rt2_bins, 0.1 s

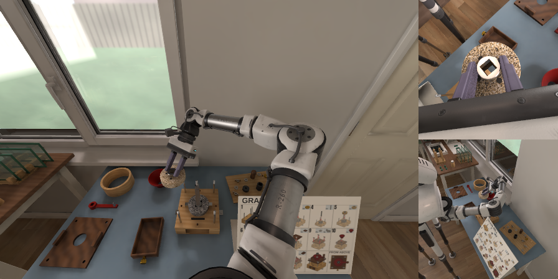R 599 224 291, -65 28 -71, 39 92 0, 36. Base. Camera 256 16 721, 79 15 -60, 18 -98 0

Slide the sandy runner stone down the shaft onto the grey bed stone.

0 129 112 136 129 128 131 255 128 128 128
